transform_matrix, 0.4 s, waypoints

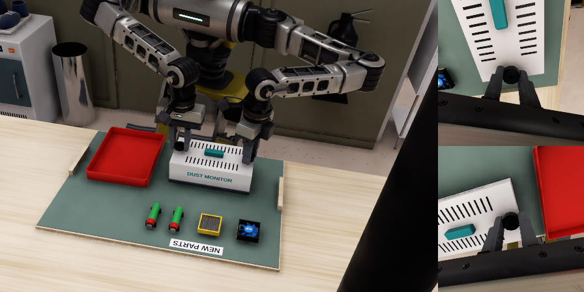R 406 126 939, 0 0 -100, 22 -98 0, 25. L 359 303 939, 1 0 -100, -99 14 -1, 25. Camera 1172 513 1614, -74 -27 -62, -40 91 8
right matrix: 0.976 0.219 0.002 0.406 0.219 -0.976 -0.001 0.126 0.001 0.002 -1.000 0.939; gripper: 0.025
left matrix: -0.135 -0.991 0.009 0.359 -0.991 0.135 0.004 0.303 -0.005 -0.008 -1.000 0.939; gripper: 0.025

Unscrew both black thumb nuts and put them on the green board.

right matrix: 0.420 0.908 0.002 0.406 0.908 -0.420 0.000 0.127 0.001 0.002 -1.000 0.940; gripper: 0.014
left matrix: 0.704 -0.710 0.005 0.359 -0.710 -0.704 -0.002 0.303 0.005 -0.003 -1.000 0.939; gripper: 0.014
